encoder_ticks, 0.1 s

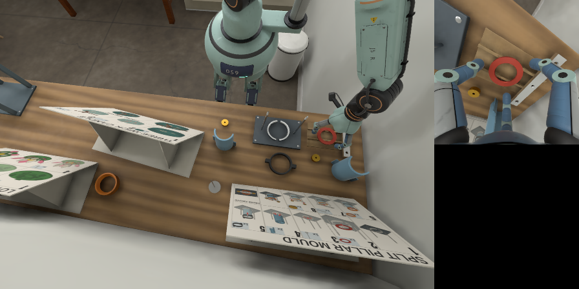R joints -47 39 100 -9 36 -36, 331 379 37, 0 0 -100, 0 100 0, 88, tips 0 -52 147, 45 26 147, -45 26 147. Torso joints 281. Base. Camera 673 51 731, -32 -11 -94, -16 99 -6
1515,2494,3189,1941,2456,1642,88,0,-52,147,45,26,147,-45,26,147,281,0,0,2048

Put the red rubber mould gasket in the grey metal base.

1516,2514,3189,1936,2435,1646,88,0,-52,147,45,26,147,-45,26,147,281,0,0,2048
